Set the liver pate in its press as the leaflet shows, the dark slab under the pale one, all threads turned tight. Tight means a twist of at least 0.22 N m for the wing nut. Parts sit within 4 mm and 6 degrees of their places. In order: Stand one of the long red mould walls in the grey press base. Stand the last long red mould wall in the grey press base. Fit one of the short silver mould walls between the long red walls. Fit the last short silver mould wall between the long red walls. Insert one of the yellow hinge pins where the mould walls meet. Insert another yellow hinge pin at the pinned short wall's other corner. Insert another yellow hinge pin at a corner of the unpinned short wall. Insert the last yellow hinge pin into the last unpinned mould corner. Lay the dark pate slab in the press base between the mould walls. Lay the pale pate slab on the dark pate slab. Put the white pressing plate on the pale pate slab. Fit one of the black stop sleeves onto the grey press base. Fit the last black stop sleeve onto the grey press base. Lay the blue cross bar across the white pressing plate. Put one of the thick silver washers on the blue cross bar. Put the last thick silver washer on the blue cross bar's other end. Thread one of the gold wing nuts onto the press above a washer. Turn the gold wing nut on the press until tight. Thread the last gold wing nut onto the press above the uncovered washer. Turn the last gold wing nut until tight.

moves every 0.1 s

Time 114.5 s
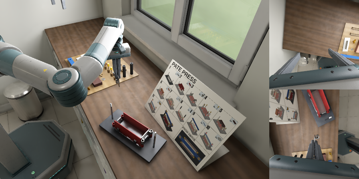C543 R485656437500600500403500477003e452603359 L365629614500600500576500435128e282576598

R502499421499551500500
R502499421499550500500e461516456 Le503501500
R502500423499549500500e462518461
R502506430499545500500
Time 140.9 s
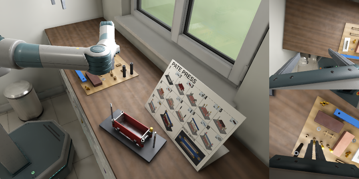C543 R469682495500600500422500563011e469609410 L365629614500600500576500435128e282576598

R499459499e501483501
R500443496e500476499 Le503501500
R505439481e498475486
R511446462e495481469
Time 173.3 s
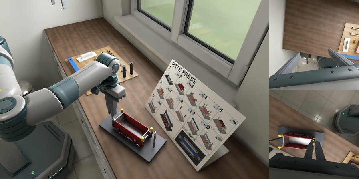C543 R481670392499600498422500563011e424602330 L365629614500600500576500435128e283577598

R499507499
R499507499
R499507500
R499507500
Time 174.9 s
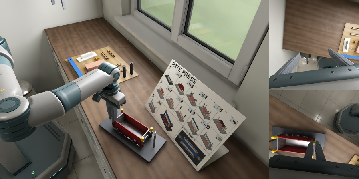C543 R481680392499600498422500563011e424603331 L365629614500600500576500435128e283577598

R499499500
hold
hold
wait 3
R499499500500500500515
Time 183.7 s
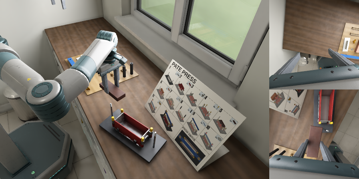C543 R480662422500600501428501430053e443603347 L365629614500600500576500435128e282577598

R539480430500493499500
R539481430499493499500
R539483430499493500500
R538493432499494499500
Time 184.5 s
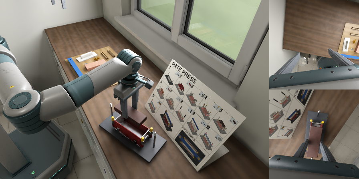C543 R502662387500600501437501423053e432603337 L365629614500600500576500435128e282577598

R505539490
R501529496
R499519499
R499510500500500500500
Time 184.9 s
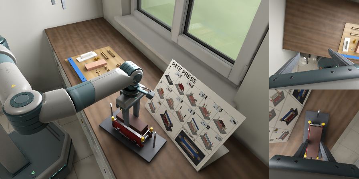C543 R503673384500600500437501422053e432603336 L365629614500600500576500435128e282577598

hold
hold
hold
R498498500
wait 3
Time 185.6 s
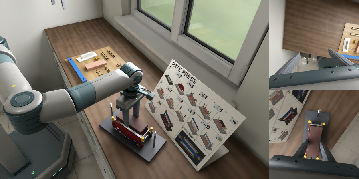C543 R503674384500600501437500422053e432603337 L365629614500600500576500435128e282577598

hold
hold
hold
R498497501
hold
hold
R499498500
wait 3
R498499500
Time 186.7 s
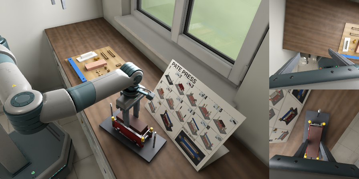C543 R503674384500600501437500422053e432603337 L365629614500600500576500435128e282577598

R499500500
R499502500
R499504500
R499506500
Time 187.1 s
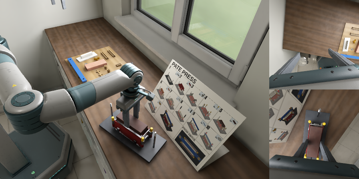C543 R503676385500600501437500422053e432603337 L365629614500600500576500435128e282577598

R499506500
R499506500
R499506500
R498506500
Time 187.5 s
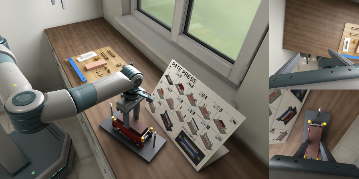C543 R503678385500600501437500422053e432603337 L365629614500600500576500435128e282577598

R498506500
R498504500
hold
R499500500
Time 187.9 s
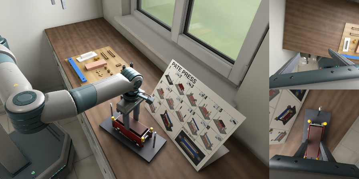C543 R503680385500600500437500422053e432603337 L365629614500600500576500435128e282577598

hold
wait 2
R499499500500500500513
hold
hold
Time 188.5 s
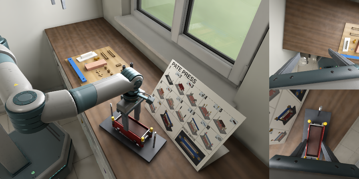C543 R503680385500600500437500422066e433603337 L365629614500600500576500435128e282577598

hold
hold
hold
R499491500
R498482502500499499500
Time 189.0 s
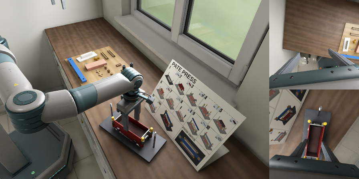C543 R503679385500600500437500422066e433603337 L365629614500600500576500435128e283577598

R495470513500496499500
R491465527500493500500
R488472547500489500500
R485484563500486500500
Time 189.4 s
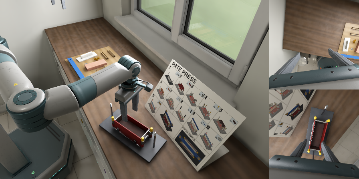C543 R501670393500600501443501418066e434603338 L365629614500600500576500435128e282577598

R483495574500483500500
R481500578500482500500
R480502579500481500500
R479502580500481500500
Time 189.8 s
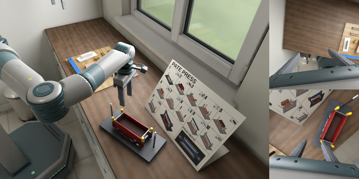C543 R495671417500600500460500408066e443604347 L365629614500600500576500435128e283577598

R478502579500481500500
R476502579501481500500
R474503578501481500500
R471503578501481500500e534506553
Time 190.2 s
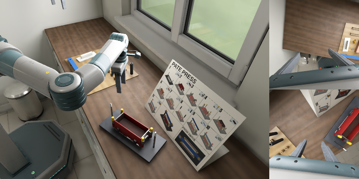C543 R489672438500600500477500403066e453606361 L365629614500600500576500435128e282577598

R469503577500481500500e533503557
R467502576500481500504
R465502574500481500500
R462502573500481500500
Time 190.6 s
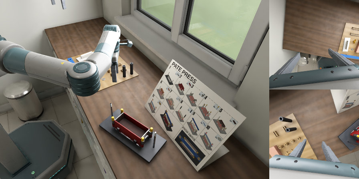C543 R478673464500600500499500400070e462607378 L365629614500600500576500435128e282577598

R460503572500481500500
R457503571501481500500
R455503570501481500500e516504568
R453503568501482500500
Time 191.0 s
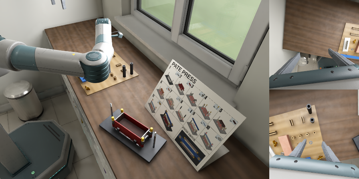C543 R465674486500600500520500402070e468609398 L365629614500600500576500435128e282577598

R452503567500482500500
R451502567500482500500
R452503566500482500500
R453504563501482500500
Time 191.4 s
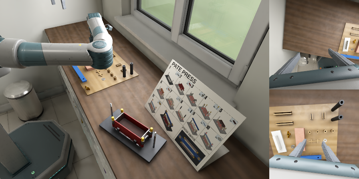C543 R450676506501600499538499408070e470610421 L365629614500600500576500435128e282577598

R459511555501484500500
R466518545501487500500
R477526530501491500500
R487529517
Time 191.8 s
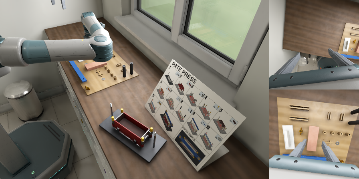C543 R439681520501600500550500414070e467613439 L365629614500600500576500435128e282577598

R494526507
R498519502
hold
R499505499500500500500
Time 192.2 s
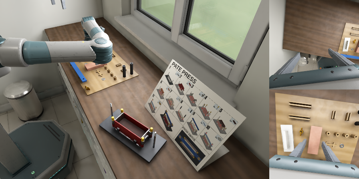C543 R439687521500600500551500414070e467617441 L365629614500600500576500435128e282577598

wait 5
R500499499
hold
R501499499
hold
R500499499
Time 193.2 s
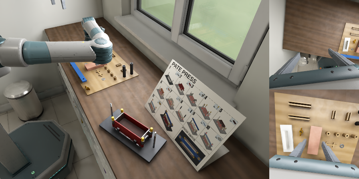C543 R439688521500600500551500414070e467618441 L365629614500600500576500435128e282577598

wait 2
R500503499
R501508498e499501502
R501512498
R501514499
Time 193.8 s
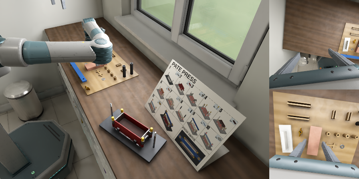C543 R439690521500600500551500414070e467618440 L365629614500600500576500435128e282577598

R500512499
R500509499
hold
hold
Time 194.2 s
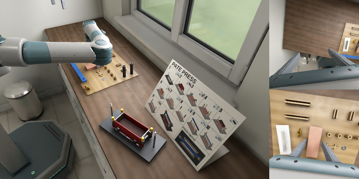C543 R439693521500600500551500414070e466619440 L365629614500600500576500435128e282577598

hold
R500499500500500500497
R500499500500500500496
hold
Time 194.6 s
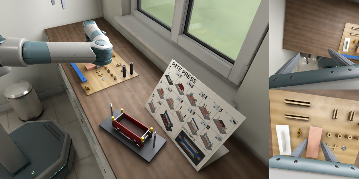C543 R440693521500600500551500414066e466620440 L365629614500600500576500435128e282577598

R499499499500499500497
hold
R499499499500500500497
hold
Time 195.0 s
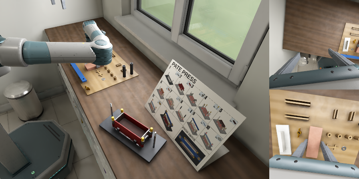C543 R439693521500600500552500414060e466619440 L365629614500600500576500435128e282577598

R499499499500500500497
hold
R499499499500500500497
hold
